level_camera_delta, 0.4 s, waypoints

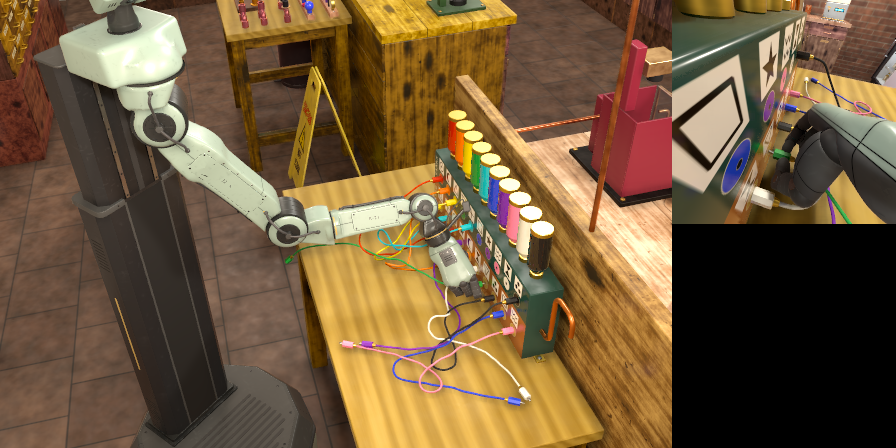R 279 1299 1383, 41 89 17, 16 12 -98, 3, tips 23 40 128, 24 68 130, 8 55 75, -14 52 66. Base. Camera 1331, -4 61 79, 100 6 0

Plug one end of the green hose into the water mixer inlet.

R507500501500503499497t502511496i502490495m500500499r500500501 B500500500
